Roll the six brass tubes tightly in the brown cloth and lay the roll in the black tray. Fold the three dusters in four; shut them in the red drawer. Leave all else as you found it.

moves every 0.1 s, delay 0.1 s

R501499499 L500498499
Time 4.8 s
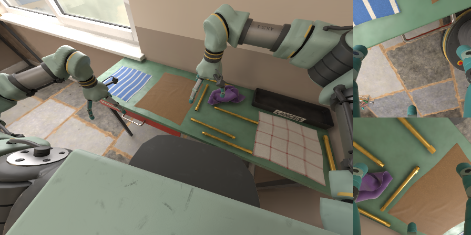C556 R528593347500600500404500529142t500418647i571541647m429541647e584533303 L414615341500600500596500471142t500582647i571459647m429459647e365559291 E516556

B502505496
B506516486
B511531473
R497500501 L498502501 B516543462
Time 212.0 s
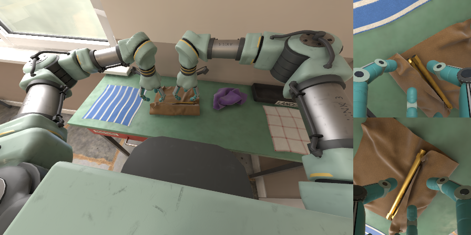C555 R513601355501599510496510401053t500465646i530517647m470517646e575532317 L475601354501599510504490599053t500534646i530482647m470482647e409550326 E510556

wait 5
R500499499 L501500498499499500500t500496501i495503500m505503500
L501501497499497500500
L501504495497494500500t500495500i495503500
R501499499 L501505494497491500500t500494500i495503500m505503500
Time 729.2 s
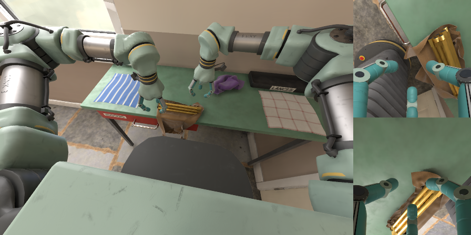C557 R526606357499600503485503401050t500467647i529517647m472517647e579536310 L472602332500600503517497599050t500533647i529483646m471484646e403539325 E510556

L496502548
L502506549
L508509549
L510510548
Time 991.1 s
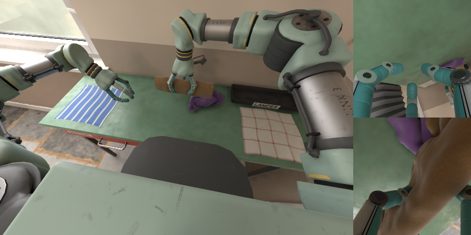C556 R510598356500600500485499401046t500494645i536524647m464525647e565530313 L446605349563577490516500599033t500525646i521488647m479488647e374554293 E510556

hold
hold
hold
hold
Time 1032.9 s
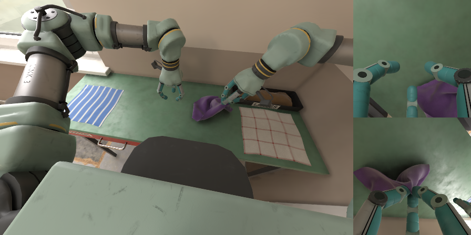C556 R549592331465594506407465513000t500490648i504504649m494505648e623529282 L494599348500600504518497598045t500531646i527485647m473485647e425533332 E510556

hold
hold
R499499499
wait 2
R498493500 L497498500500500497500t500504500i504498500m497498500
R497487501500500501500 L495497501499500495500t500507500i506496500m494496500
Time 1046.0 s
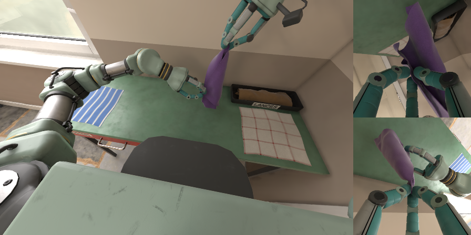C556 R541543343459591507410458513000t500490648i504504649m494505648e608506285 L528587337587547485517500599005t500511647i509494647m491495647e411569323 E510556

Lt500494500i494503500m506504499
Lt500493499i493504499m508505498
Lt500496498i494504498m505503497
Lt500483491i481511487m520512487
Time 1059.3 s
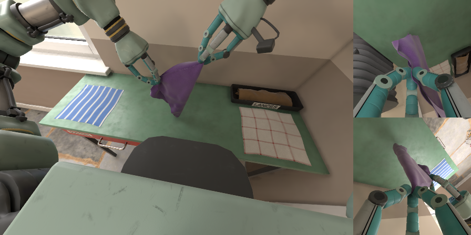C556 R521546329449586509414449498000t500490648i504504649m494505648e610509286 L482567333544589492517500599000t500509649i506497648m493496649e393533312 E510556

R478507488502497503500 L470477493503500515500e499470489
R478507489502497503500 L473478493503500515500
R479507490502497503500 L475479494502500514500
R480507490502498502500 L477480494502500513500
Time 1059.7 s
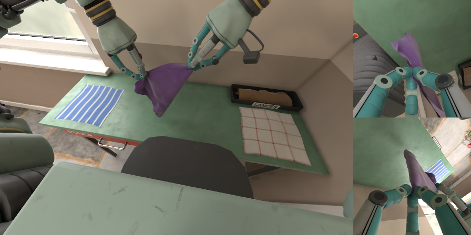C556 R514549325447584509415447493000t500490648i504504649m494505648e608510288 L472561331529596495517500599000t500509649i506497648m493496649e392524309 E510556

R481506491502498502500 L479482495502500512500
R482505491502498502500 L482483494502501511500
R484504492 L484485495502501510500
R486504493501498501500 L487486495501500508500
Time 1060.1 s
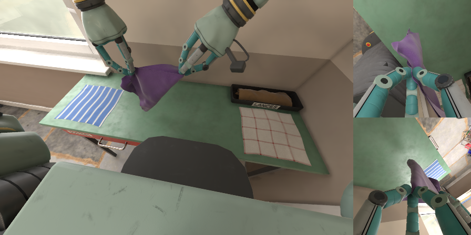C556 R508552323445583510417446490000t500490648i504505649m494505648e605510291 L464555330516599498517500599000t500509649i506497648m493496649e392517306 E510556

R491503495501499501500 L491490496501500506500
hold
hold
hold
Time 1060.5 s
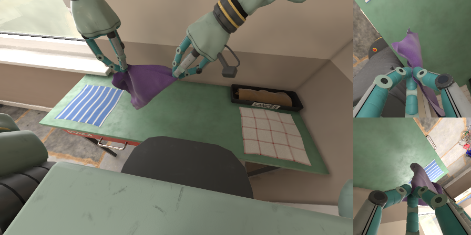C556 R504553321444582510417445488000t500490648i503505649m494505648e603511292 L460552329509600499518500598000t500509649i506497648m493496649e393513304 E510556

hold
hold
hold
hold
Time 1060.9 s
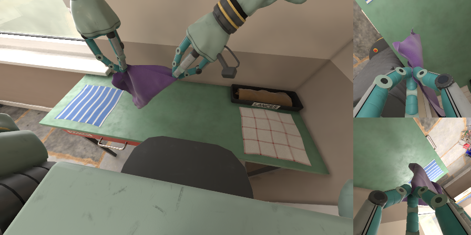C556 R504553321443582510418445488000t500490648i503505649m494505648e603511292 L460552329508600499518500598000t500509649i506497648m493496649e393513304 E510556

hold
hold
hold
hold
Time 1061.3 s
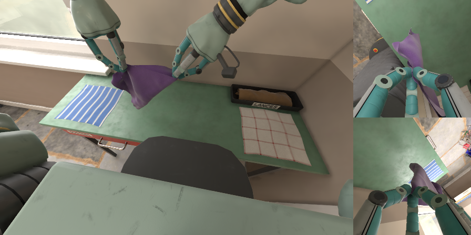C556 R504553321443582510418445488000t500490648i503505649m494505648e603511292 L460552329508600499518500598000t500509649i506497648m493496649e393513304 E510556

hold
hold
hold
hold
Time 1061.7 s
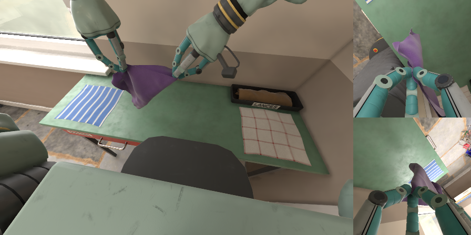C556 R504553321444582510418445489000t500490648i503505649m494505648e603511292 L460552329508600499518500598001t500510649i507496649m493495649e393513304 E510556

hold
Lt500470480i466519469m535521469
Lt500475485i472516478m529517478
Lt500480489i478512484m523514484
Lt500483491i482510487m520512487
Lt500485493i484509490m517511490
Lt500487493i486508491m515509491
Lt500488494i487507492m514509492
Li488507493m513508493
Lt500489495i489506494m512508493
Li490506494m512507494
Lt500490495m511507494
hold
hold
Lt500490496i491505495
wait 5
Lt500491496m510507495
L502501499t500492496i492505495m509506495
L505513498i493505496
L508522498m508506495
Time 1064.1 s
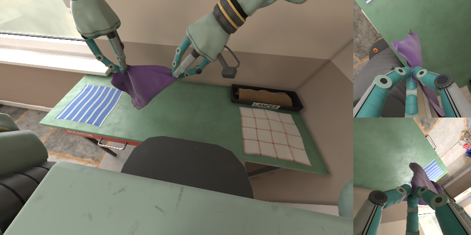C556 R504553321444582510418445489000t500490648i503505649m494505648e603511292 L460553329508600499518500598001t500509649i507496649m493495650e393513304 E510556

L507503498t500493497m508506496
L504478498i493504496
L499473499
L495487498m508505496
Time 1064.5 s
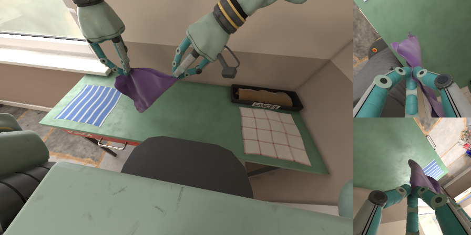C556 R504553321444582510418445489000t500490648i504505649m494505648e603511292 L462553329508600499518500598001t500510649i507496649m493495650e394514305 E510556

L494502499i494504497
hold
hold
hold
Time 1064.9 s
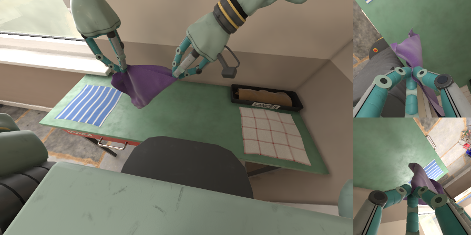C556 R501550327443582510418445488000t500490648i503505649m494505648e601508299 L457550335508600499517500598001t500510649i507496649m493495650e390510310 E510556

hold
hold
Lm507505496
hold
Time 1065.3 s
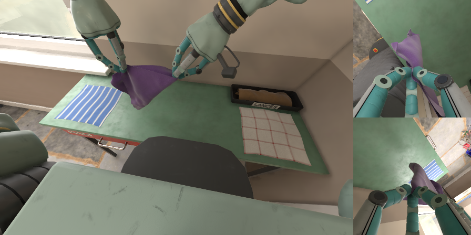C556 R504553321443582510418445489000t500490648i503505649m494505648e603511292 L460552329508600499518500598001t500510649i507496649m493495650e393513304 E510556

hold
hold
hold
hold
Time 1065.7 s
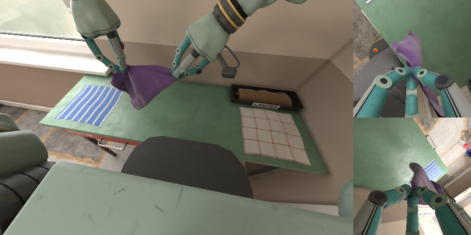C556 R504553321444582510418445489000t500490648i503505649m494505648e603511292 L460552329508600499518500598001t500510649i507496649m493495650e393513304 E510556

hold
hold
hold
hold
hold
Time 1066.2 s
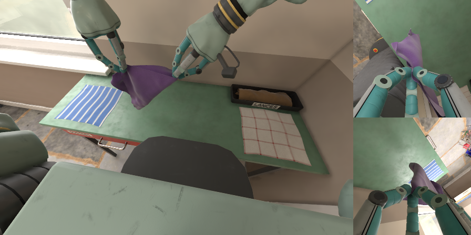C556 R504553321444582510418445489000t500490648i503505649m494505648e603511292 L460552329508600499518500598001t500510649i507496649m493495650e393513304 E510556

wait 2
Lt500498497i498501497m503503497
Lt500507498i507496498m494497498
Lt500513498i513493498m487494498
Lt500514499i515492499m486493498
Li511494500m490494499
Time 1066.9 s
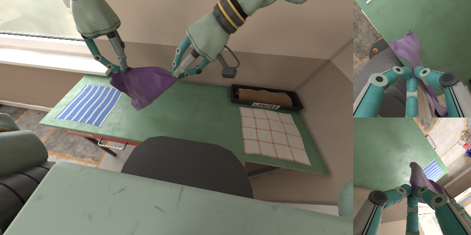C556 R504553321444582510418445489000t500490648i503505649m494505648e603511292 L460552329508600499518500598011t500515647i511493647m489493648e393513304 E510556

Li505497500
Lm498499500
hold
hold
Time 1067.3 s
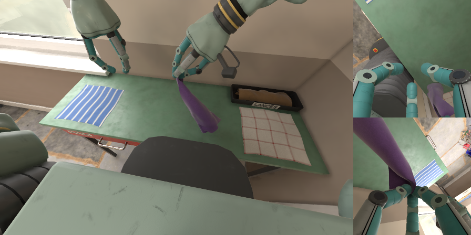C556 R504553321444582510418445489000t500490648i503505649m494504648e603511292 L460552329508600499518500598032t500525647i521488647m479488647e393513304 E510556

hold
hold
hold
hold
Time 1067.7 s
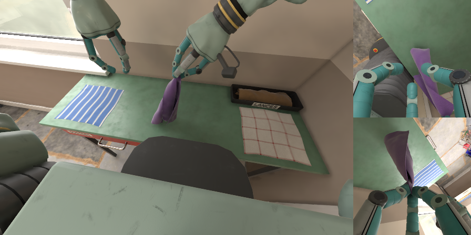C556 R504553321444582510418445489000t500490648i503505649m494504648e603511292 L460552329508600499518500598033t500525647i521488647m479488647e393513304 E510556

hold
hold
R502497501500500499500 L501502500499500496500
R504495503 L500507502499500492500
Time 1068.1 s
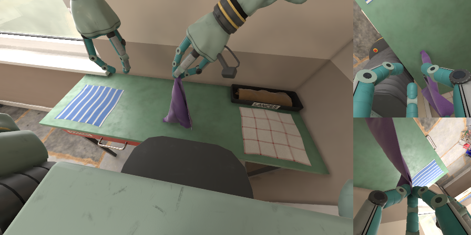C556 R504553321444582510418445489000t500490648i503505649m494504648e603511292 L460552329508600499518500598033t500525647i521488647m479488647e393513304 E510556

R506493506499501497500 L499513505497500485500
R508492508499501497500 L498519508497500480500
R509490510499502496500 L498522509496500476500
R510490511499502496500 L499524510496500474500
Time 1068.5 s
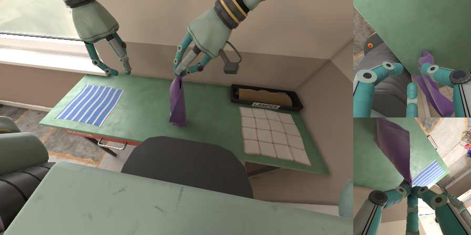C556 R505552323445583510416446490000t500490648i504505649m494504648e602510292 L460556330520598496518500598033t500525647i521488647m479488647e388520303 E510556

R510489511498502496500 L503526509496500474500t500499500
R511490511498502496500 L508528510496499474500
R511490511498502496500 L515531510496499474500
R511490511 L521533510495499474500
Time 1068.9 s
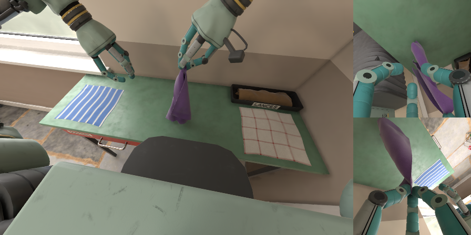C556 R508549327449586509414450492000t500490648i504504649m494504648e602507292 L462564334547588492518500598032t500524647i521488647m479488647e380534299 E510556

R511490511499502496500 L526535510495500474500
R511490511499501496500 L528536510496500474500
R511489511499502496500 L529537510496500474500e499533502
R511489511498502496500 L528536510496499475500e503533504
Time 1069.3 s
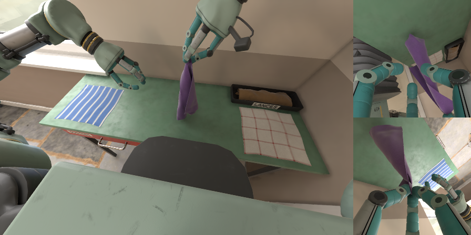C556 R512546331453588509412453495000t500490648i504504649m494504648e600505291 L469574337569571487518500598032t500524647i521488647m479488647e377545298 E510556

R511489511498502496500 L525531508496499478500
R510490511 L520525506497499483500
R509491509499501497500 L513515504499499489500
R507493507
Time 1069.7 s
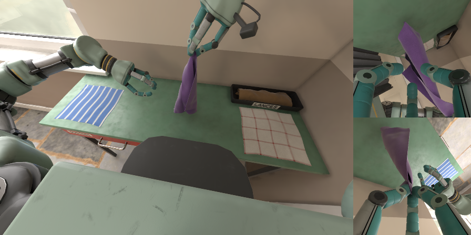C556 R515543335457590508410457497000t500490648i504504649m494504648e598503291 L478585340584551485518500598032t500524647i521488647m479488647e378555299 E510556

R505495503500501498500
hold
hold
hold
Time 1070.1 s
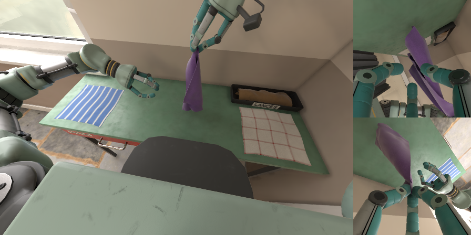C556 R517542337459591507409459498000t500490648i504504649m494504648e597502291 L479586341587547485517499599032t500524647i521488647m479488647e379557299 E510556

hold
hold
hold
hold
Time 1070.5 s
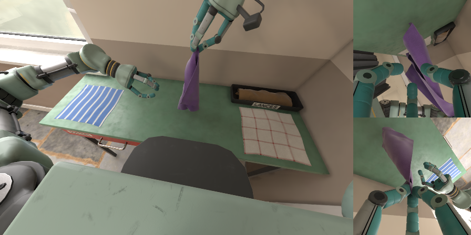C556 R517542337459591508409459498000t500490648i504504649m494504648e596501291 L479586341587547485517500599032t500524647i521488647m479488647e379557299 E510556

hold
hold
hold
hold
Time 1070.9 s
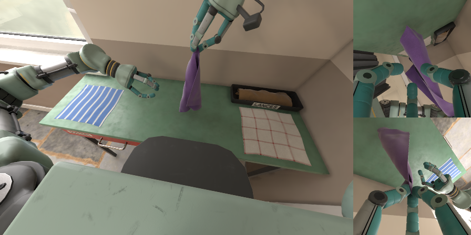C556 R517542337459591508409459498000t500490648i504504649m494504648e596501291 L479586341587547485517500599032t500524647i521488647m479488647e379557299 E510556

hold
hold
hold
hold
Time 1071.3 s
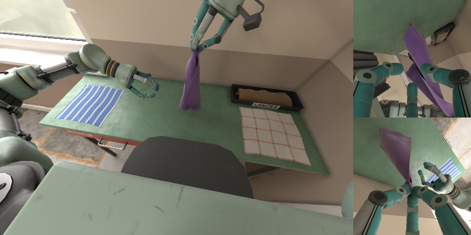C556 R517542337459591508409459498000t500490648i504504649m494504648e596501291 L479586341587547485517500599032t500524647i521488647m479488647e379557299 E510556

hold
hold
hold
hold
